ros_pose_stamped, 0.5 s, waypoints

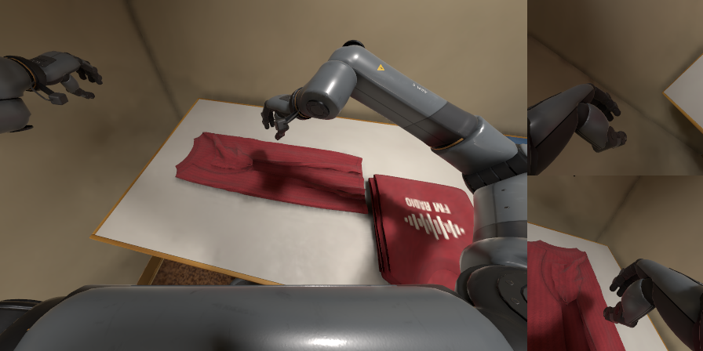R 528 -30 190, 15 8 -99, 85 50 17, 31, tips 17 23 124, 26 70 124, 6 71 125, -15 71 121. L 633 506 261, 50 18 -85, -86 19 -47, 30, tips 17 -23 123, 26 -70 124, 6 -71 124, -15 -70 121. Base. Head 0 55. Camera 122 1 535, 57 0 -82, 0 -100 0
right_pose: {position: {x: 0.5282, y: -0.0299, z: 0.1899}, orientation: {x: 0.497, y: 0.864, z: 0.073, w: 0.044}}
right_gripper: {position: 0.0305}
right_thumb: {thumb_x: 0.0168, thumb_y: 0.0234, thumb_z: 0.1236}
right_index: {index_x: 0.0257, index_y: 0.0703, index_z: 0.1244}
right_middle: {middle_x: 0.0056, middle_y: 0.0706, middle_z: 0.1247}
right_ring: {ring_x: -0.0147, ring_y: 0.0706, ring_z: 0.1208}
left_pose: {position: {x: 0.6334, y: 0.5061, z: 0.2610}, orientation: {x: -0.628, y: 0.728, z: -0.098, w: 0.258}}
left_gripper: {position: 0.0303}
left_thumb: {thumb_x: 0.0168, thumb_y: -0.0234, thumb_z: 0.1234}
left_index: {index_x: 0.0256, index_y: -0.0698, index_z: 0.1243}
left_middle: {middle_x: 0.0056, middle_y: -0.0705, middle_z: 0.1245}
left_ring: {ring_x: -0.0147, ring_y: -0.0701, ring_z: 0.1208}
base: {forward: 0.0000, left: 0.0000, turn_left: 0.000}
head: {pan: -0.001, tilt: 0.960}

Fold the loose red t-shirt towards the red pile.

right_pose: {position: {x: 0.5283, y: -0.0308, z: 0.1898}, orientation: {x: 0.497, y: 0.864, z: 0.073, w: 0.044}}
right_gripper: {position: 0.0317}
right_thumb: {thumb_x: 0.0167, thumb_y: 0.0230, thumb_z: 0.1236}
right_index: {index_x: 0.0260, index_y: 0.0704, index_z: 0.1241}
right_middle: {middle_x: 0.0056, middle_y: 0.0712, middle_z: 0.1250}
right_ring: {ring_x: -0.0150, ring_y: 0.0706, ring_z: 0.1208}
left_pose: {position: {x: 0.6102, y: 0.3254, z: 0.2090}, orientation: {x: -0.601, y: 0.768, z: -0.085, w: 0.204}}
left_gripper: {position: 0.0304}
left_thumb: {thumb_x: 0.0167, thumb_y: -0.0236, thumb_z: 0.1232}
left_index: {index_x: 0.0260, index_y: -0.0705, index_z: 0.1244}
left_ring: {ring_x: -0.0146, ring_y: -0.0695, ring_z: 0.1205}
base: {forward: 0.0001, left: 0.0000, turn_left: -0.001}
